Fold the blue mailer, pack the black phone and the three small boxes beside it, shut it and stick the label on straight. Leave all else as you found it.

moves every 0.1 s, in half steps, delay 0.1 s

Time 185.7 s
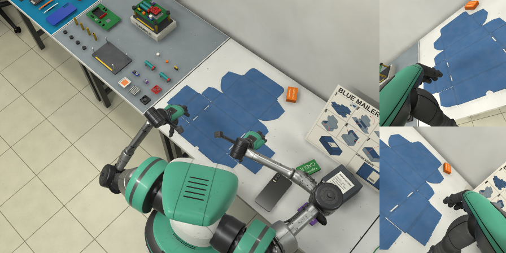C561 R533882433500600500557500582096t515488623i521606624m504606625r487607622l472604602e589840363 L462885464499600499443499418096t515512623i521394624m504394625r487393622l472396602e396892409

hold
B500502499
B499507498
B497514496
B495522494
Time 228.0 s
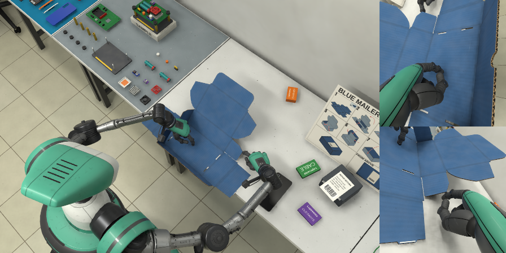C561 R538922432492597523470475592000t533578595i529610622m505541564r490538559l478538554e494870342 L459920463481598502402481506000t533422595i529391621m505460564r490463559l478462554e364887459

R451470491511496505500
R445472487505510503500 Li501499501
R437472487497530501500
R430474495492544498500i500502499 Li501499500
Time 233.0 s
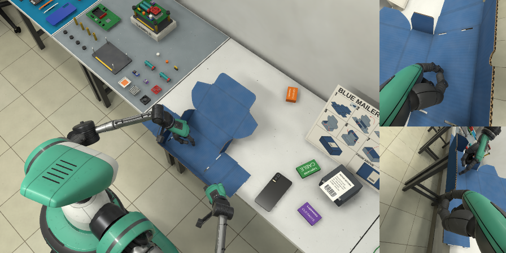C561 R500915394523596516451497587000t533578595i529610621m505541564r490538559l478538554e489849288 L459920463483599501402483506000t533422595i529389621m505460564r490463559l478462554e363887459

R519474556471518517500i499500500 Li501504502
R512476561464512520500
R505478569458502519500i499501499
R491482576462486512500
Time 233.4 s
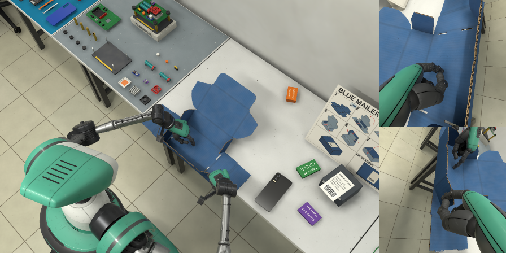C561 R502910405514599496460509591000t533578595i529608622m505541564r490538559l478538554e495859304 L459920463483599501402483506000t533422595i529390621m505460564r490463559l478462554e363887459

R478486578472472504500 Li500504501
R464496567485462498500i500503499 Li500504501
R454504552496458495500
R449518530500462496500i500503499
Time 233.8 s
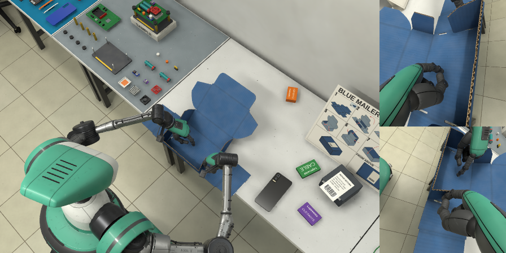C561 R498907418512597478446525580000t533578595i528608622m505541564r490538559l478538554e498864330 L460920463483599501402483506000t533422595i529390621m505460564r490463559l478462554e363887459

R448526512501470498500
R463524503500482500500i501503499
R486510501502494501500
R514492497503508502500 Li500505502
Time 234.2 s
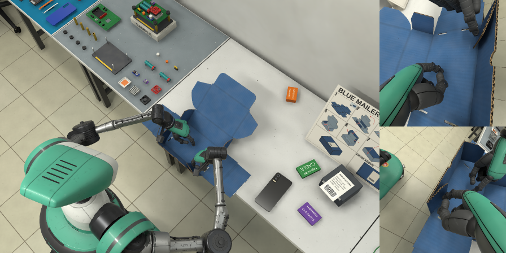C561 R489911422518596481431526567000t533578595i528610621m505541564r490538559l478538554e497866335 L459920463483599501402483506000t533422595i529390621m505460564r490463559l478462554e363887459

R537480490502518504500
R552474480503524507500i501500500
R552476469503526507500i501499500
R548482457505526508500e506482440
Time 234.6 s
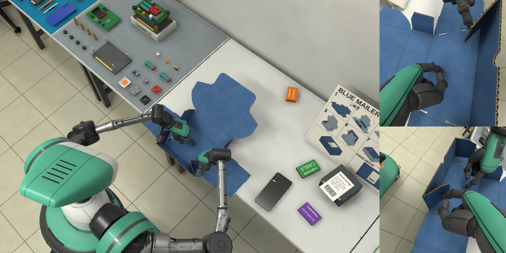C561 R494908420514597482437523574000t533578595i529612621m505541564r490538559l478538554e497865331 L459920463483599501402483506000t533422595i529390621m505460564r490463559l478462554e363887459

R543486449506524506500i500498501 Li500505502
R530490462504516505500
R513496482
hold
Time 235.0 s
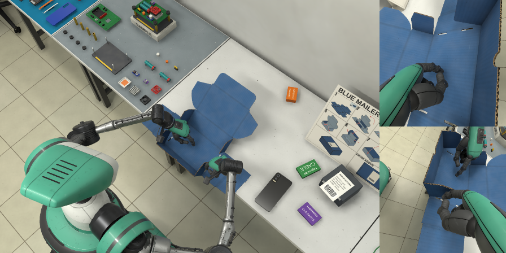C561 R502904411508598484448518584000t533578595i529610621m505541564r490538559l478538554e498862320 L459920463483599501402483506000t533422595i529390621m505460564r490463559l478462554e363887459

hold
hold
Li500506502
hold
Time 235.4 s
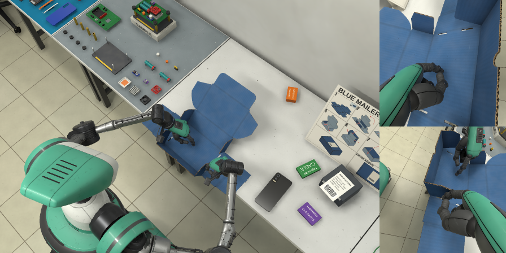C561 R502905411507598483449518584000t533578595i529610622m505541564r490538559l478538554e498862320 L459920463483599501402483506000t533422595i529390621m505460564r490463559l478462554e363887459

R502486501
R503452502
R504430512503498499500
R507442537510492499500
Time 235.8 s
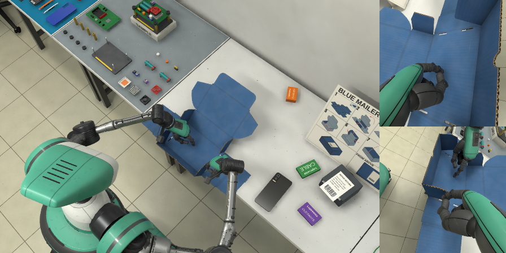C561 R502898411507598484449518584000t533578595i529610622m505541564r490538559l478538554e499861320 L460920463483599501402483506000t533422595i529390621m505460564r490463559l478462554e363887459

R512468564518488497500
R516490585524484496500
R517500595526482495500 Li500506502
R518506600529480494500
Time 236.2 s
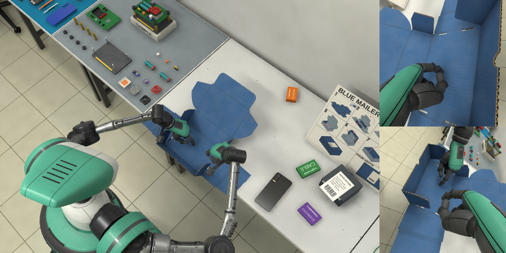C561 R504892425510599497441508581000t533578595i529610622m505541564r490538559l478538554e499861328 L460920463483599501402483506000t533422595i529390621m505460564r490463559l478462554e363887459

R518504586526484495500
R511504551517490496500
hold
hold
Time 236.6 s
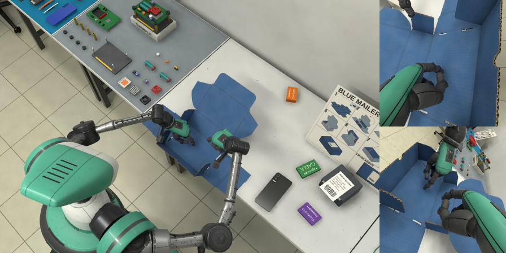C561 R506893439512599512434499575000t533578595i529610622m505541564r490538559l478538554e497863340 L460920463483599501402483506000t533422595i529390621m505460564r490463559l478462554e363887459

hold
hold
Rt500496505i498500500
Rt498479520i494499501m500500503r500500501
Rt492446532i491497502m501501505r500501503l500500501
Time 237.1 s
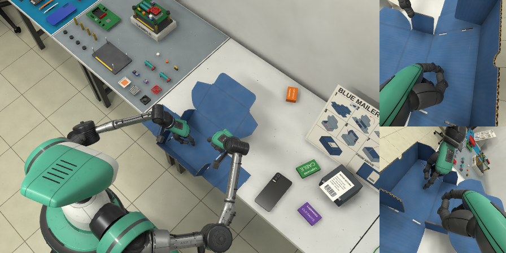C561 R506893439512598513434499575000t533577595i529610622m505541564r490538559l478538554e497863339 L460920463483599501402483506000t533422595i529390621m505460564r490463559l478462554e363887459

Rt487420524i491496502m501501507r500500503l501500502
Rt486432510i492497501m501501506r500502505l500501504
Rt489457497m500502505r500501504
Rt493482496i497499500m500502504l500500502
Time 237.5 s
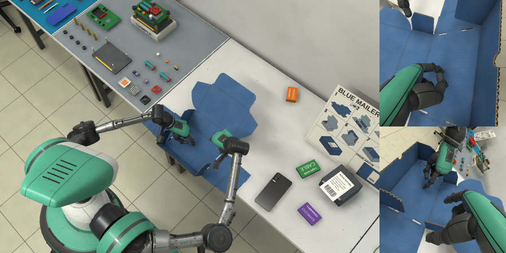C561 R506893439512598513434499575053t522506627i518606624m506541571r490538562l479538556e497863339 L460920463483599501402483506000t533422595i529390621m505460564r490463559l478462554e363887459

Rt497493498m500502502r500501502l500501502
hold
hold
hold
hold
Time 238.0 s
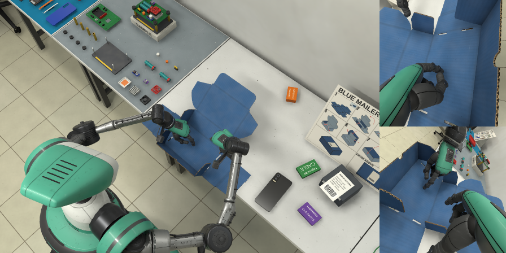C561 R506893439512598513434499575072t515488623i515605624m506544574r490540566l478539560e497863339 L460920463483599501402483506000t533422595i529390621m505460564r490463559l478462554e363887459

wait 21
R505504510499498502500t500502501i500494502
R510506518t500507501i500487502 Li500506502
R511506523497496501500t500511501i500483501
R511506523497496501500t500512501
R513504525t500512500i500490500
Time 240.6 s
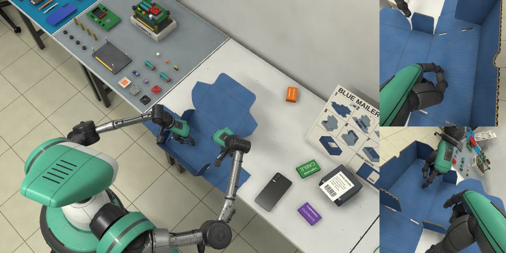C561 R508894442511599512433499574059t515495624i515593626m506544574r490540566l478539560e497863343 L460920463483599501402483506000t533422595i529390621m505460564r490463559l478462554e363887459

R514506523499496502500t500512500i500489500
R511506523t500511500i500487500
R511506523497496501500t500512500i500488500
R511506523t500511500i500488500
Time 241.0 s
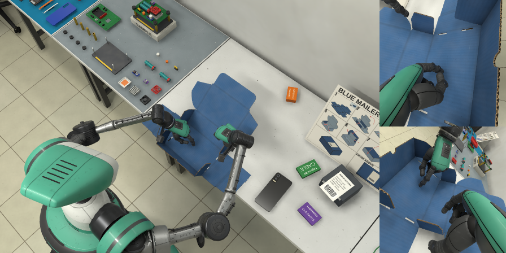C561 R510894446510599511431499572037t515509625i515579625m506544574r490540566l478539560e496862350 L460920463483599501402483506000t533422595i529390621m505460564r490463559l478462554e363887459

R512508522497496501500t500509500i500495500
R509516515t500509500i500495500
R505526508t500500499i500497499
R501534503t501511498i502485497m500500498r500500498l501500498e499508494
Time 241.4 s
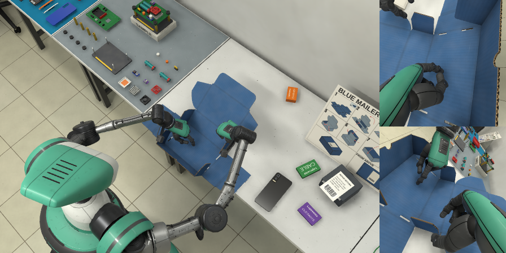C561 R512896450509599510429500571021t515521625i515569625m506544574r490540566l478539560e494860356 L460920463483599501402483506000t533422595i529390621m505460564r490463559l478462554e363887459

R502536501t500503500i500499500m500500501r499500500l501500500e499508494
R503536499i499502501m500500501
R502532501t499501500i499503501m500500501r500500501
R500520500t499501500i499503500
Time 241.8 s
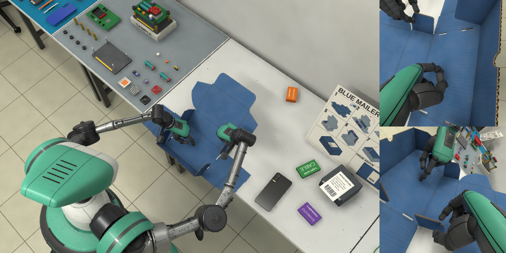C561 R512903450509599510429500571013t516526624i516564625m506544574r490540566l479539559e493862356 L460920463483599501402483506000t533422595i529390621m505460564r490463559l478462554e363887459

Li500507503
R502502501
hold
Rt500504500i500497500 Li500506502
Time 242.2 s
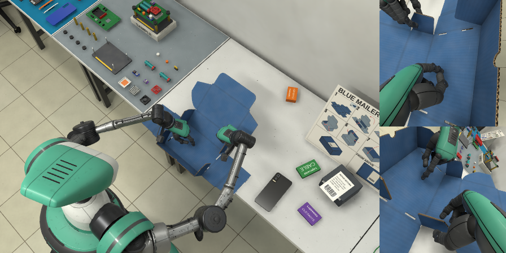C561 R512905450509599510429500571013t515527624i515567625m506544574r490540566l479539560e493863356 L460920463483599501402483506000t533422595i529390622m505460564r490463559l478462554e363887459

hold
Rt500504500i500497500
Rt500504500i500496500 Li500505501
hold
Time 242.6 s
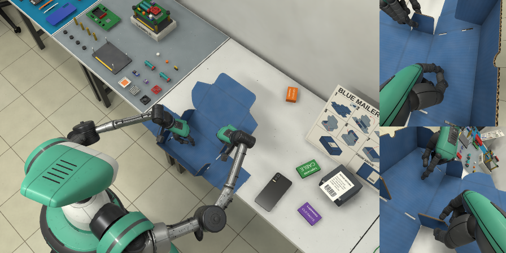C561 R512905450509599510429500571008t515531624i515564625m506544574r490540566l479539560e493863356 L460920463483599501402483506000t533422595i529390622m505460564r490463559l478462554e363887459

Rt500503500i500496500
Rt500503500i501496500
Rt500503500i501496500
Rt500503500i501496500 Li500506502
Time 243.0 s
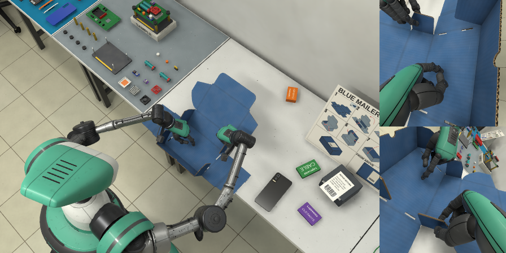C561 R512905450509599510429500571002t515535624i516559625m506544574r490540566l479539560e493863356 L460920463483599501402483506000t533422595i529390621m505460564r490463559l478462554e363887459

Rt500504500i500496500
Ri500496500
Rt500504500i500496500
Rt500504500i501496500
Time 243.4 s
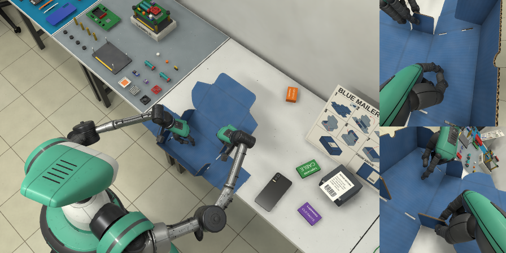C561 R512905450509599510429500571000t515538624i516555625m506544574r490540566l479539560e493863356 L460920463483599501402483506000t533422595i529390621m505460564r490463559l478462554e363887459

Rt500506498i501494498 Li500506503
Rt502518492i503482491m500500497r500500497l500500498
Rt504529485i506472484
Rt503531484i504470482m500500497l501500497 Li500505502
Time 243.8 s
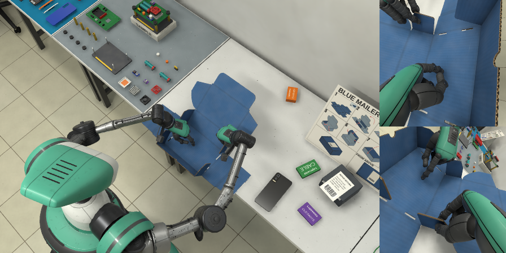C561 R512905450509599510429500571000t517540624i522552625m506544573r490540565l479539559e493863356 L459920463483599501402483506000t533422595i529390622m505460564r490463559l478462554e363887459

Rt502531484m500500497r500500497l501500497
Rm500500497
Rt505530484m500500497r500500497l500500498 Li500504501
Rm500500497r500500497l500500498
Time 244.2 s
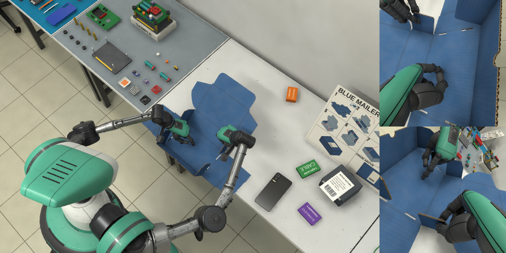C561 R512905450509599510429500571000t515541624i517552625m506544569r491540561l479539555e493863356 L459920463483599501402483506000t533422595i529390622m505460564r490463559l478462554e363887459

hold
Ri506471483m500500497r500501497l500501498 Li500505501
Li500506501
Rt506530484m500500497l500501498
Rm500501498r499501499
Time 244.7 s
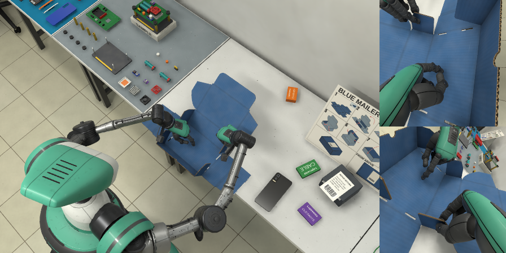C561 R512905450509599510429500571000t515541623i517552625m506544565r491541558l479540553e493863356 L459920463483599501402483506000t533422595i529390621m505460564r490463559l478462554e363887459

R502498501
hold
Rm500500499r500501499l500501499 Li500505503
hold
Li499506503
R501498503500502500500
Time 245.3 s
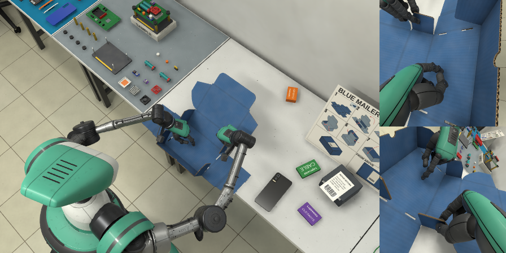C561 R512905450509599510429500571000t515541624i517552625m506545563r490542556l478541551e493863356 L460920463483599501402483506000t533422595i529390621m505460564r490463559l478462554e363887459

R489500498503514499500
R478500494507528500500
R471502489507536500500
R470506491509538501500 Li500506502
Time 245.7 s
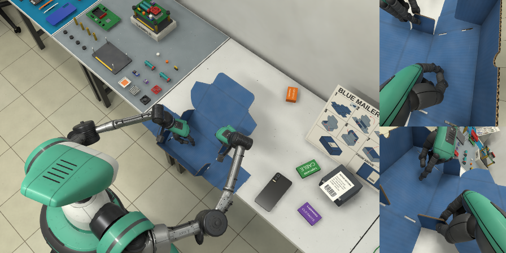C561 R510905450511599511436498577000t514541623i517552625m506545563r490542556l478542551e494865351 L460920463483599501402483506000t533422595i529390622m505460564r490463559l478462554e363887459

R470508491509538501500
R470512491509536501500
R471514494508536502500
R473518495508536502500
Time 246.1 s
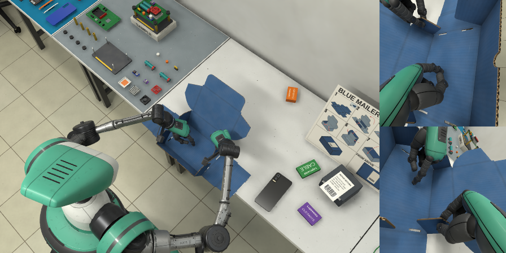C561 R504906448514598514459493591000t513542623i517553625m506545563r490542556l478542551e495869339 L460920463483599501402483506000t533422595i529390622m505460564r490463559l478462554e363887459

R474520496508538502500t509528485r500501500
R478522498508536502500 Li500506501
R484524499507526504500e493510484
R490524501502514504500e495506492
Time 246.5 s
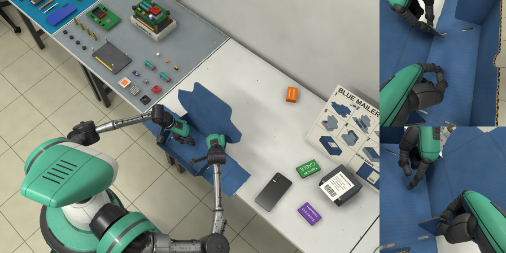C561 R499909447517597517483486598000t513542623i517553625m506545563r490543556l478542551e494873332 L460920463483599501402483506000t533422595i529390621m505460564r490463559l478462554e363887459

R496524500497506505500 Li500507502
R498528499491502506500 Li500506502
R503522499487500510500
R503520499481498516500
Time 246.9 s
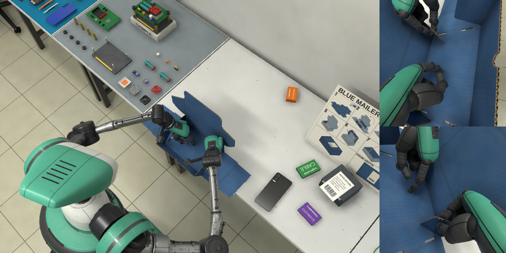C561 R497911447515597517490484598000t514542623i517553625m506545563r490543556l478542551e494873331 L459921463483599501402483506000t533422595i528389620m505460564r490463559l478462554e363887459

R503518499479498520500
R501518498479498520500 Li501507503
R500518500484500514500
Li501507503
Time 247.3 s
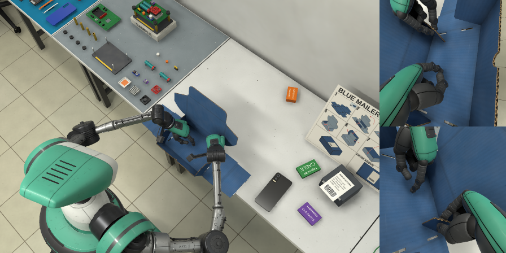C561 R498911446506600507491494599000t513542623i517553625m506545563r490543556l478542551e494872336 L459921463483599501402483506000t533422595i528389620m505460564r490463559l478462554e363887459

Li500508503
R497520498494498506500t510528485
hold
hold
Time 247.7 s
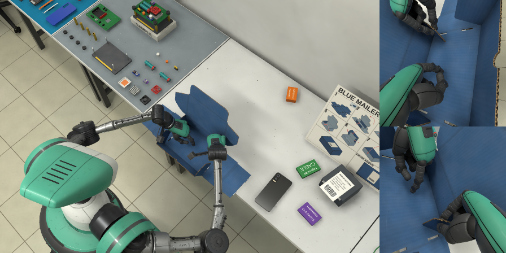C561 R498911446504600505491495600000t513542623i517553625m506545563r490543556l478542551e494871337 L460920463483599501402483506000t533422595i529390621m505460564r490463559l478462554e363887459

Li501508503
L494496501
L494460501
Rt511528485 L488428504500498504500
L472416511499494497500i500496499
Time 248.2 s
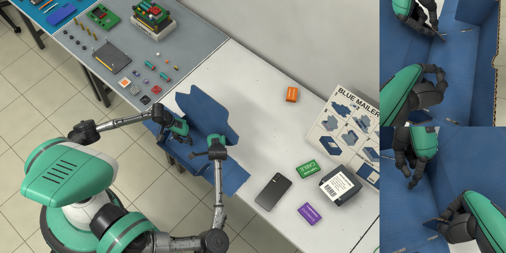C561 R498911446504600505491495600000t513542623i517553625m506545563r490543556l478542551e494871337 L459916463481598501402481506000t533422595i529397624m505460564r490463559l478462554e364886459

L452426517500490493500i499493497
L441432520501488491500
L434436523499486490500
L434440523497486489500
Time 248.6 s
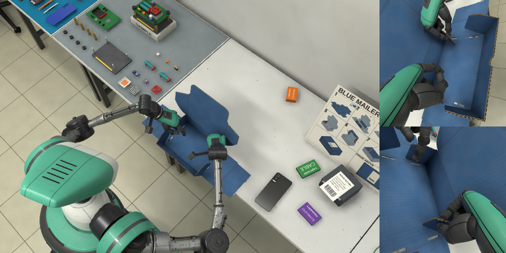C561 R498911446504600505491495600000t514542623i517553625m506545563r490543556l478542551e494871337 L449900466487599501401487499000t533422595i529391622m505460564r490463559l478462554e357883463

L431458532495482485500i500499500
L430488546488476481500
L426512555483472478500e387512473
L427520558480472476500e388512461
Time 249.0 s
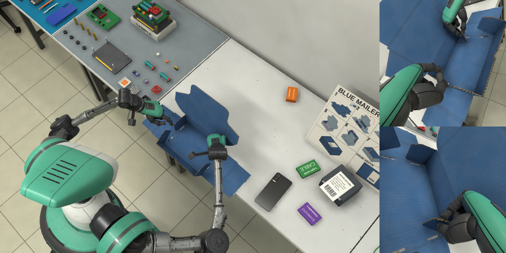C561 R498911446504600505491495600000t514542623i517553625m506545563r490543556l478542551e494871337 L436894472499600495401498485000t533422595i529390621m505460564r490463559l478462554e341883463

Rt512528485 L429520555482472475500e395508454
L431520554482472475500e406508447
L431520554482472475500e422514440
L433518555482472475500e439520434
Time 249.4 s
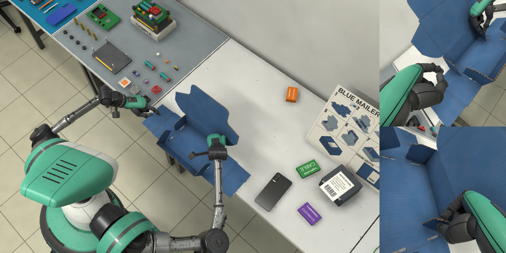C561 R498911446504600505491495600000t514542623i517553625m506545563r490543556l478542551e494871337 L422897482520597484407513465000t533422595i529390621m505460564r490463559l478462554e320885454

L447514545485478482500
L473508525492488490500
hold
hold
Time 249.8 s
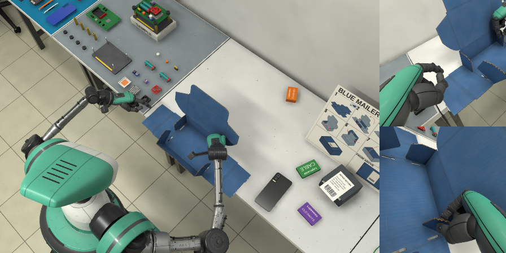C561 R498911446504600505491495600000t514542623i517553625m506545563r490543556l478542551e494871337 L413899489533592480414520452000t533422595i529390621m505460564r490463559l478462554e311888443

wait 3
L502502501
L502504504
hold
hold
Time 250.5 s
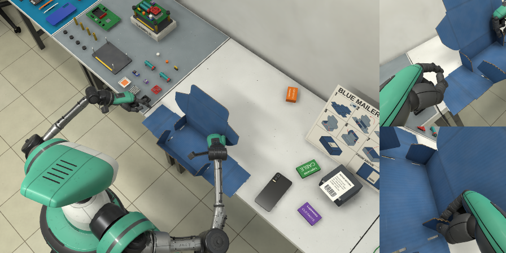C561 R498911446504600505491495600000t514542623i517553625m506545563r490543556l478542550e494871337 L413900489532593480414520453000t533422595i529390621m505460564r490463559l478462554e311888444

Rt513528485i507471483
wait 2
Lt499507508i499501501m500501504r500500501
Lt497527523i496502502m500500523r500505511l500502503
Lt491561531i494504502m499474552r498491545l501503527
Lt486572523i494504502m499441555r497453562l498480550
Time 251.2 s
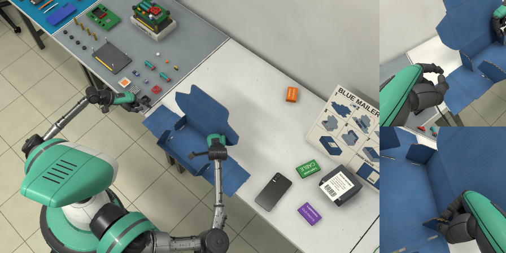C561 R498911446504600505491495600000t515542623i517553625m506545563r490543556l478542550e494871337 L413900489532593480414520453000t532429603i527390622m505462570r490464561l478463555e311888444

Lt486561508m499442537r496434550l493440546
Lt489539497m500461511r498439520l492436524
Lt495519496m500481500r501468500l497452499
Lm500489499r501486497l500483495
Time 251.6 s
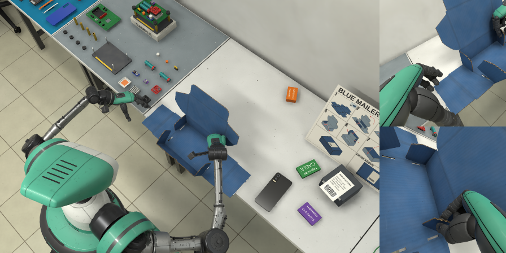C561 R498911446504600505491495600000t515542623i517553625m506545563r490543556l478542550e494871337 L413900489532593480414520453089t517503626i522394624m504404626r487407624l473416609e311888444

Ll501493497
L496504500497498501500l500496498
L469522490483488494500
L440542479467478489500
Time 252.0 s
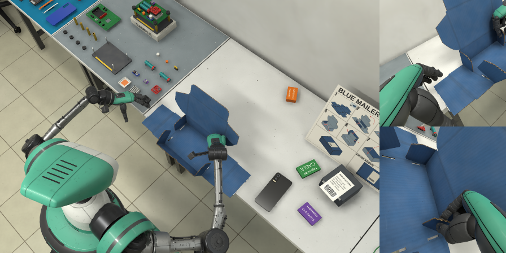C561 R498911446504600505491495600000t515542623i517553625m506545563r490543556l478542550e494871337 L413900489532592480414520452096t516512623i522394624m504394625r488393621l472398603e311888443

L421552475456472487500
L423554476456474487500
L439568481457480483500
L459584487458486477500
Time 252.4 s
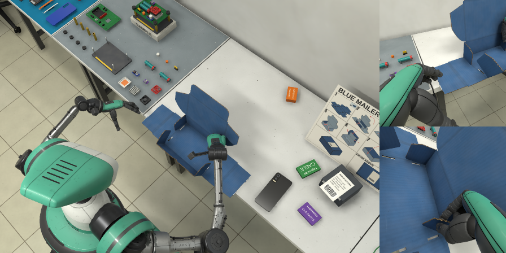C561 R498911446504600505491495600000t515542623i517553625m506545563r490543556l478542550e494871337 L400908484545582464426513434096t516512623i522394624m504393625r488393621l472395602e305893426

L481598493460494470500
L498600496463498468500
L521574496477500476500
Rt514528485 L540540496488500488500
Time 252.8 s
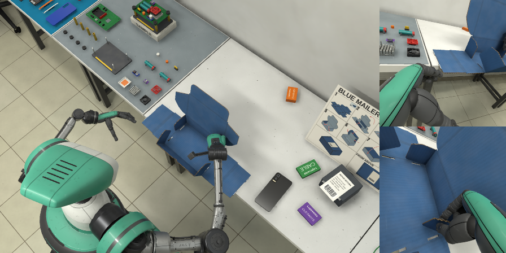C561 R498911446504600505491495600000t515542623i517553625m506545563r490543556l478542550e494871337 L395926480562559448432507427096t516512623i522394624m504393625r488393621l472395602e310899415

L552514499
L550506498
L535502500
L514500499
